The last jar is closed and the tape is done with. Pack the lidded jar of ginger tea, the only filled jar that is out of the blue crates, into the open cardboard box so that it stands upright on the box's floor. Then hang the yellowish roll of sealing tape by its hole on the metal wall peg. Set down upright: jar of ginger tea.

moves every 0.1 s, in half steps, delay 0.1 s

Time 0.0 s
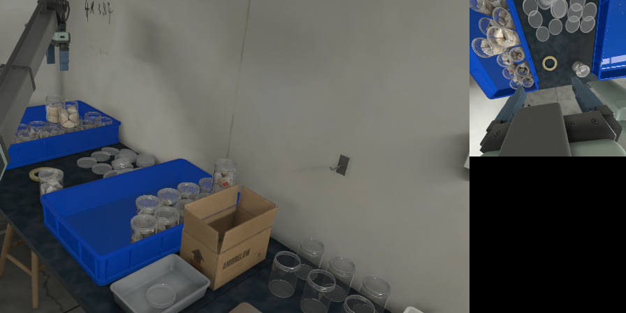C525 R345607635500600500573500432094e348559613

hold
R503508492
R505520478
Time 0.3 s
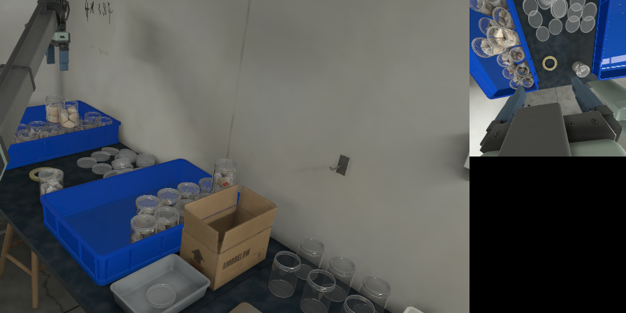C525 R346607635500600500573500432094e348560612

R509538461
R513554446
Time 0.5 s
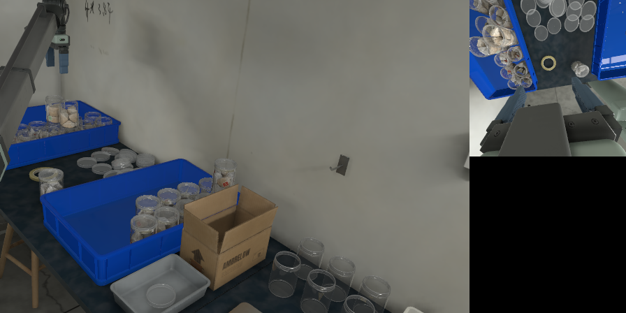C525 R347611631500600500573500432094e349564608

R516564434
R519570426
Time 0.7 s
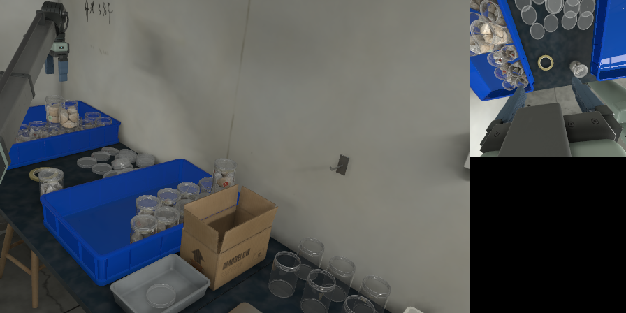C525 R348619623500600500573500432094e351571600

R517570426
R517570426
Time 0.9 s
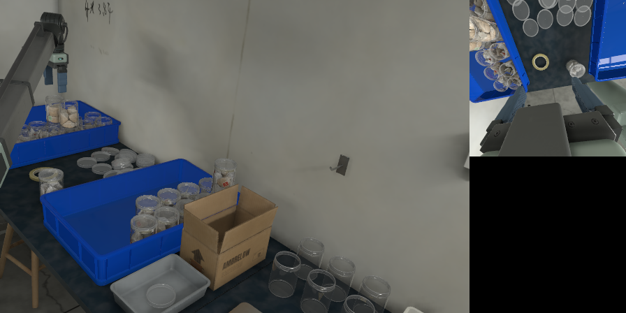C525 R350626615500600500573500432094e353578592

R517570426
R517570426
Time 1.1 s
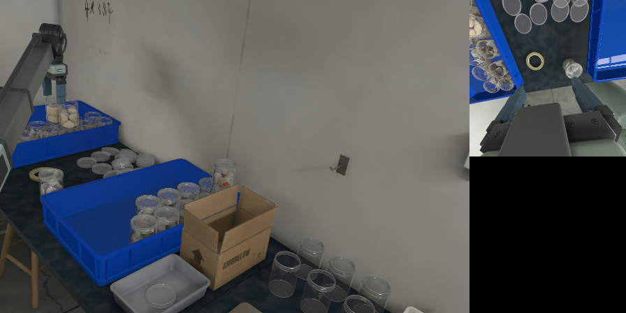C525 R352634607500600500573500432094e355586583

R517570426
R517574426
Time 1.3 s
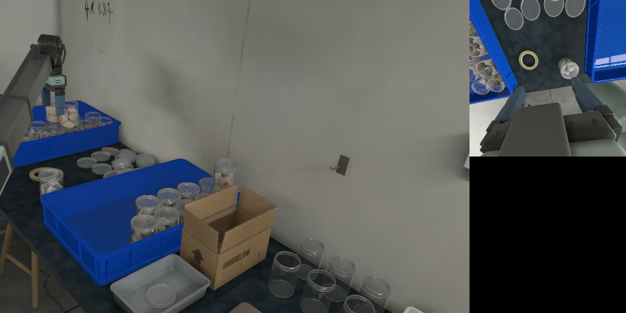C525 R354642599500600500573500432094e356593575

R516576429
R516578434
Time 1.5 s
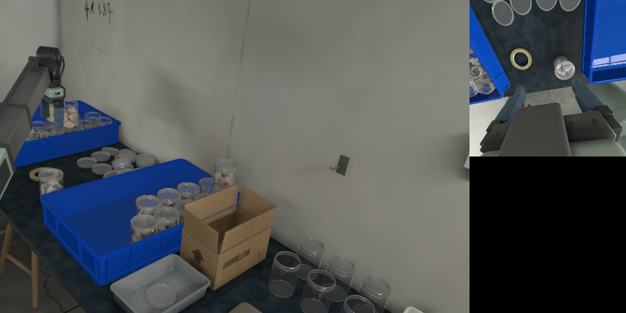C525 R356650591500600500573500432094e358601567

R516582438
R515586441
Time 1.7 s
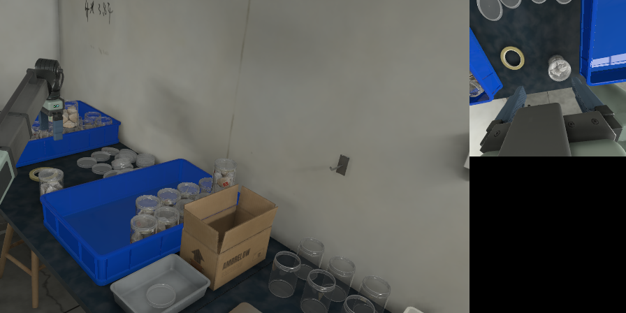C525 R358659584500600500573500432094e360609560

R512586453
R509586465
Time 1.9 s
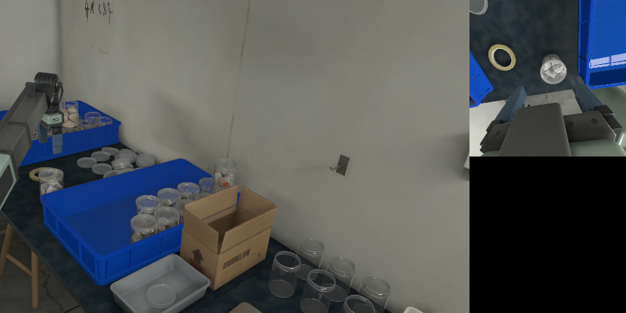C525 R359666580500600500573500432094e360613557

R505572478
R502550490
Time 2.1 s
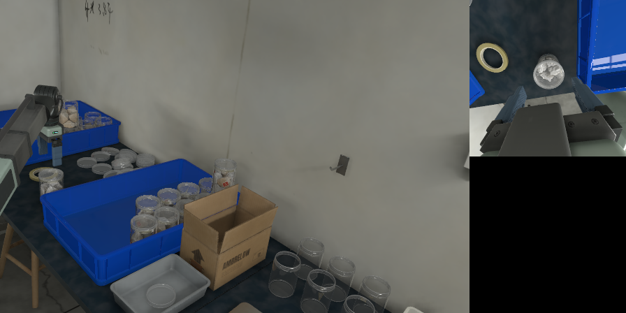C525 R360676576500600500573500432094e361621553

R499528498
R500514500
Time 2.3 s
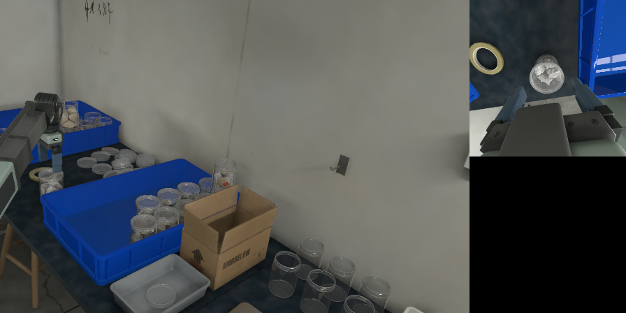C525 R360681576500600500573500432094e361628551

R500506500
hold
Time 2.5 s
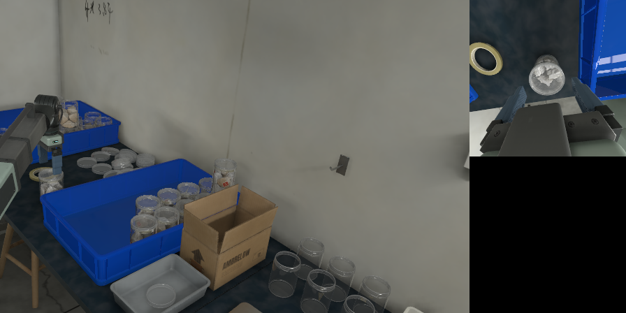C525 R360681576500600500573500432094e361628551

hold
R500500500
R501512502
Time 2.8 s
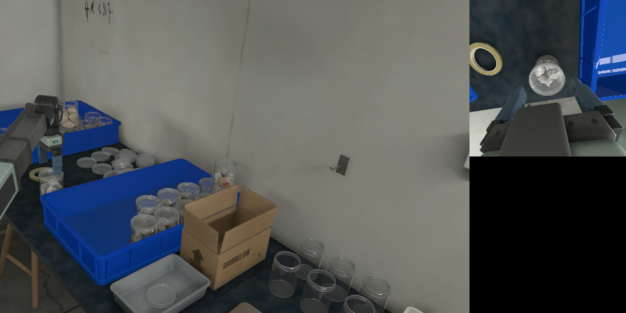C525 R360682576500600500573500432094e361628551

R502526504
R500536504
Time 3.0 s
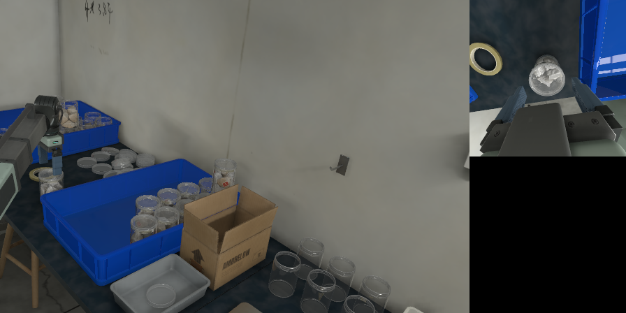C525 R360683576500600500573500432094e362631551

R499542503
R500544500
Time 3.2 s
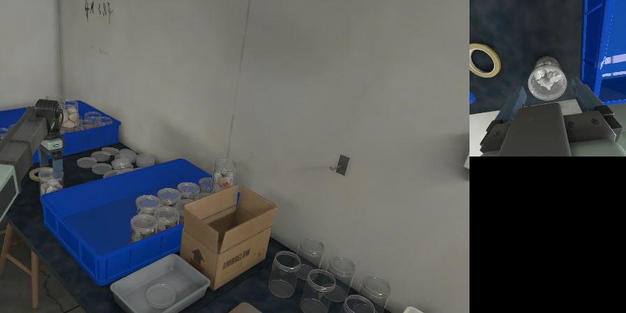C525 R360688576500600500573500432094e362635552

R500540500
R500536500
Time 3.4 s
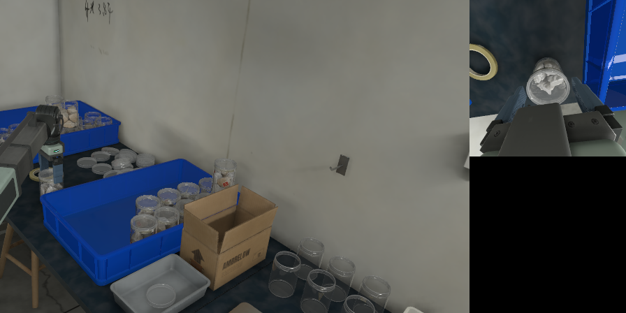C525 R360693576500600500573500432094e362639552

R500526500
R500516500
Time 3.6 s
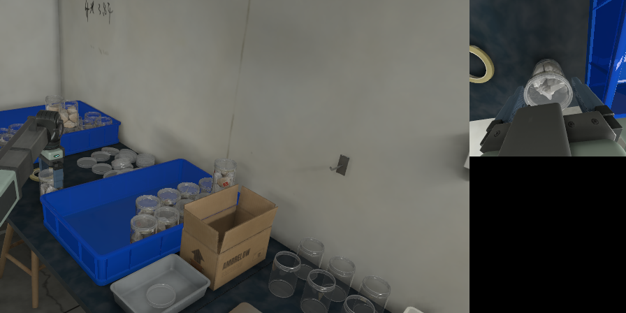C525 R360695576500600500573500432094e362640552

hold
hold
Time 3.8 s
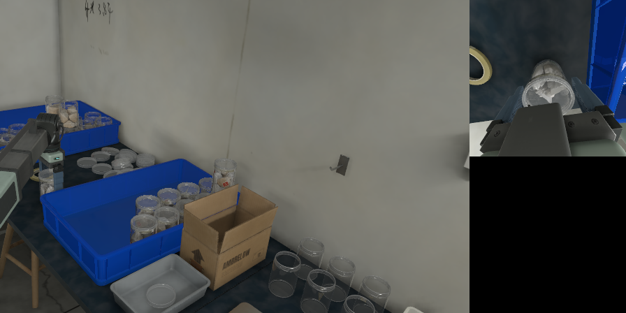C525 R360698576500600500573500432094e362642551

R500500500500500500484
hold
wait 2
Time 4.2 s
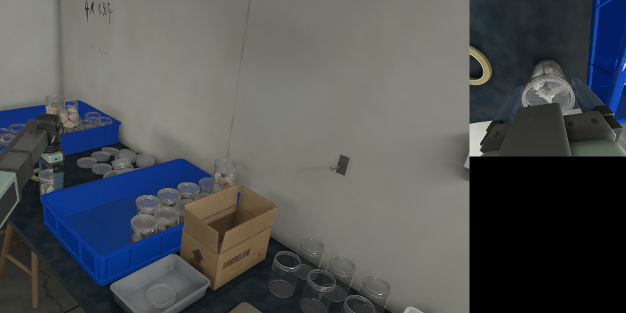C525 R360698576500600500573500432094e362642551

hold
hold
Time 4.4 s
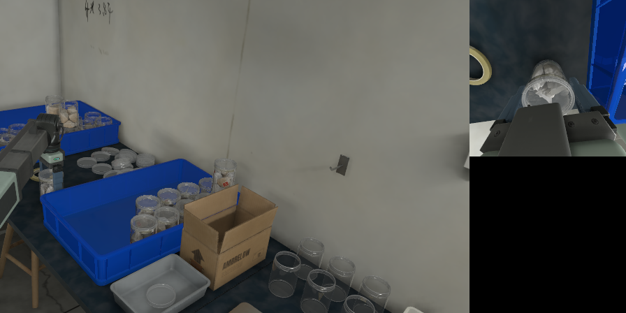C525 R360698576500600500573500432083e362642551

hold
R500500500500500500494
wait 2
R500486500
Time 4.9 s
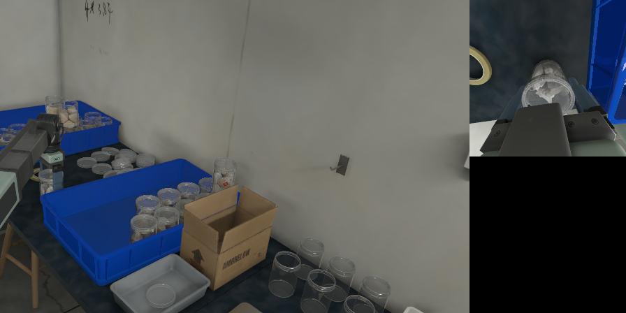C525 R360698576500600500573500432083e362642551

R500474500
R500466500
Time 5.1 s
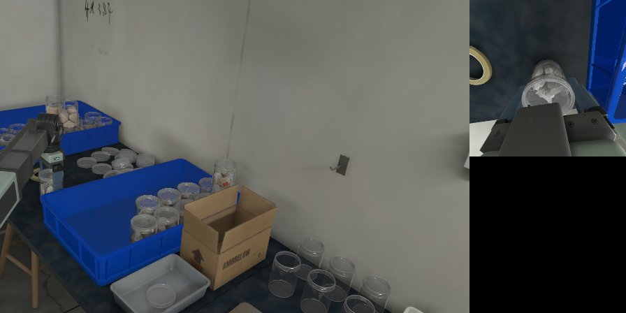C525 R360695576500600500573500432083e362640551

R500460500
R500438500
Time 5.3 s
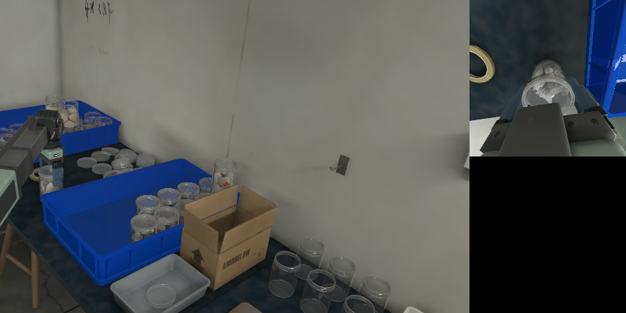C525 R360693576500600500573500432083e362638552

R500420500
R500402500
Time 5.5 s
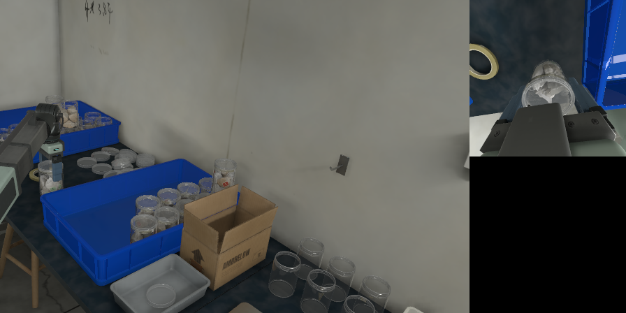C525 R360687576500600500573500432083e362633552

R502394499
R512394497
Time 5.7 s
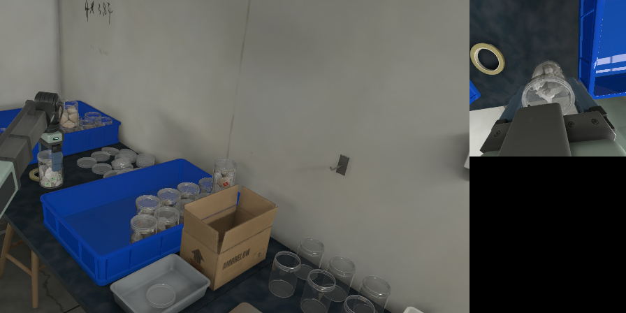C525 R360673576500600500573500432083e362619552

R525396493
R545408484
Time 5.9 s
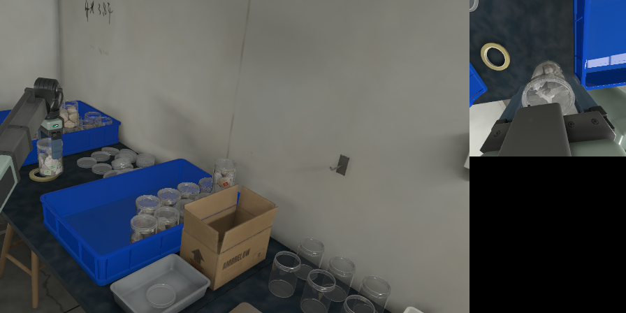C525 R362661576500600500573500432083e364608552

R566422477
R582438472502500499500
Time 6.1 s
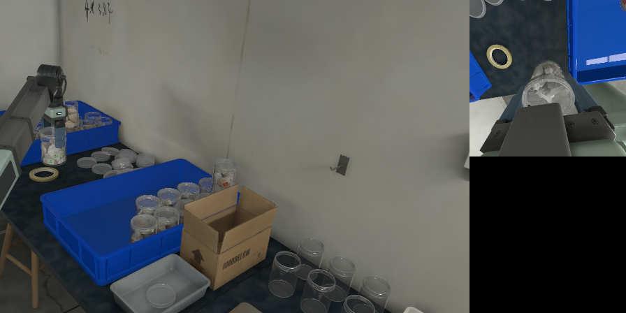C525 R366654574500600500573500432083e367604551

R590454471504500498500
R595466468504500498500
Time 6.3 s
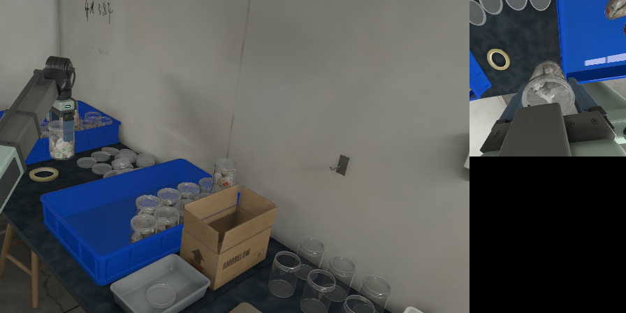C525 R377645571500600501573501432083e378596546

R602474467505500498500
R603480467
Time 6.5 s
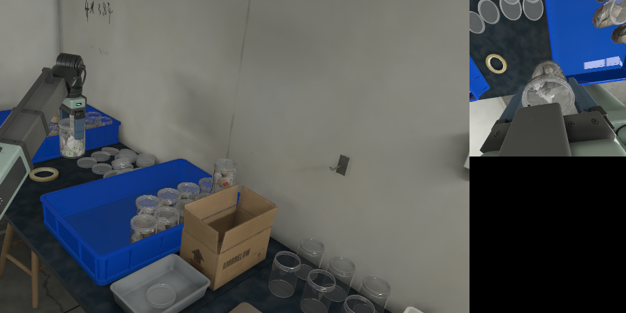C525 R388642567500600503573502432083e388593541

R601486466504500498500
R603490467
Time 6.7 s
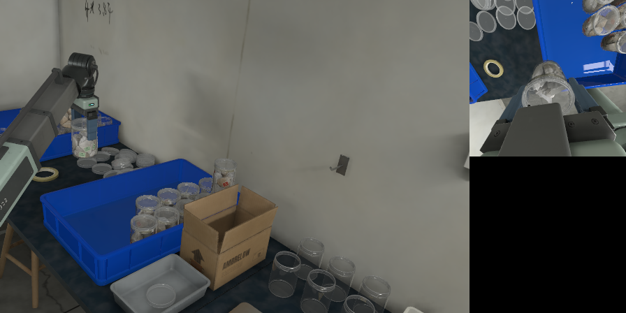C525 R396640564501600504573503432083e393593539

R603494465501500497500
R604496464
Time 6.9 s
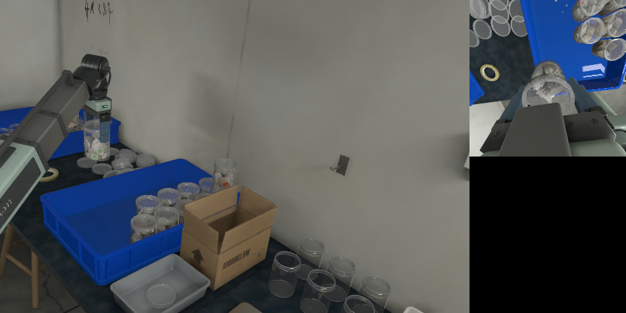C525 R407639560501600506573503432083e402592535

R603498465
R605500466
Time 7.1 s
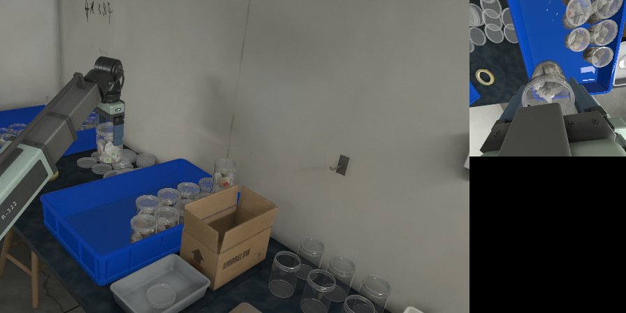C525 R422638555501600506573503432083e417591530

R604500464499500498500
R603500465
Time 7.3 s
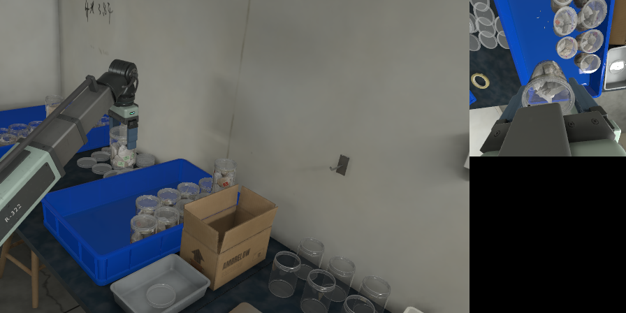C525 R431639552501600506573503432083e422592528

R603500465
R604500464499500498500
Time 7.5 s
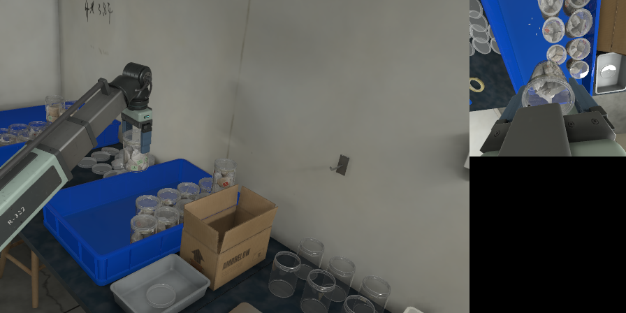C525 R442639549502600505574503432083e431592525

R603498465497500497500
R604498464
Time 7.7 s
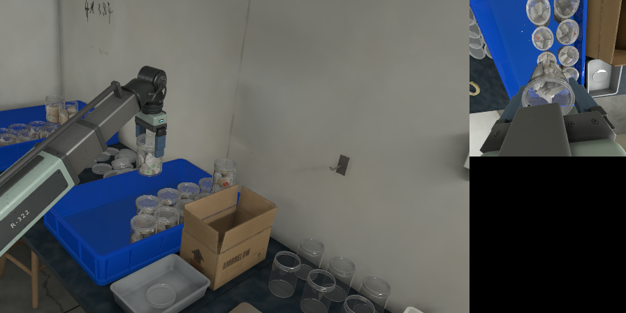C525 R456639544502600505574502432083e446591520

R603500465
R603500465498500501500
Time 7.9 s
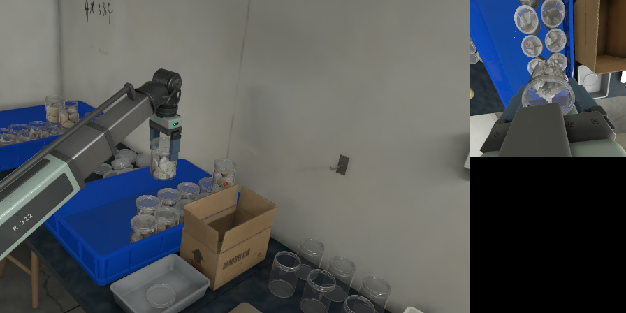C525 R465638541502600504574501432083e451591519

R604500464
R601500466497500499500
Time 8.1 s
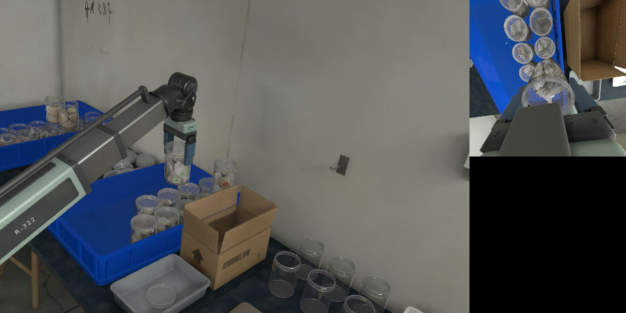C525 R479638536502600504574501432083e467591515

R604500464496500500500
R603498465
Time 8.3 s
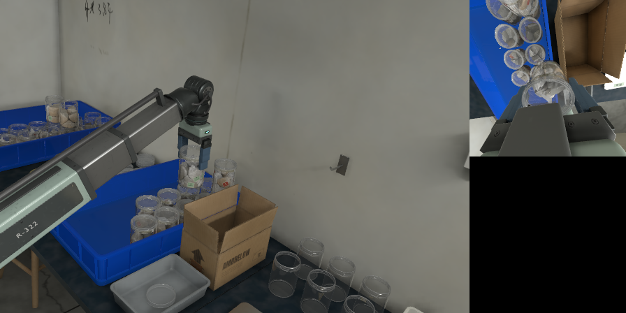C525 R488639533502600503574501432083e472591513

R602498463498500501500
R598500465498500501500
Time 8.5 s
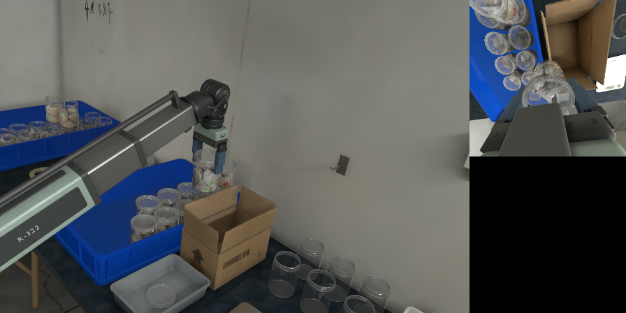C525 R502638528501600502574500432083e487590510

R593500467496500502500
R566500477
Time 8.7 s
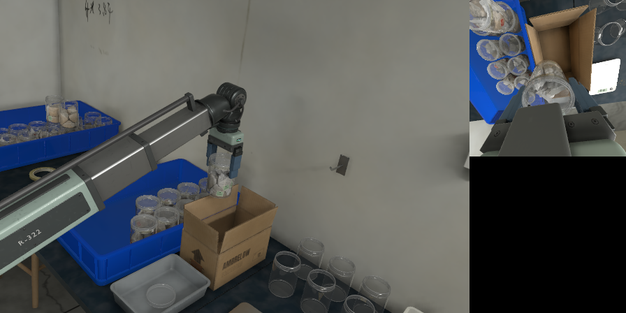C525 R513639524500600501574500432083e497590507

R542500486
R521498493
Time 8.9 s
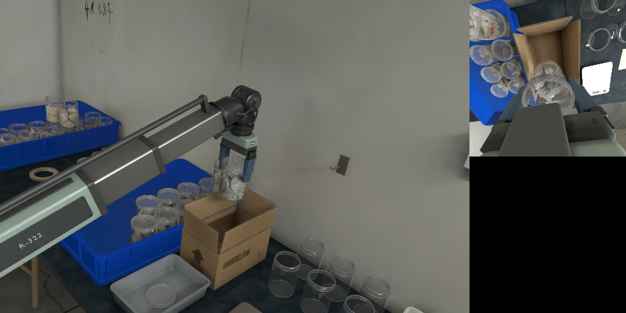C525 R518639522500600500574500432083e500590507

R510498498
hold
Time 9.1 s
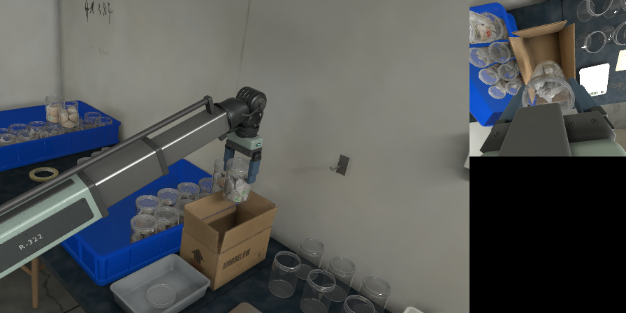C525 R521638521500600500574500432083e503590506

R500500500
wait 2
R498518501500502500500
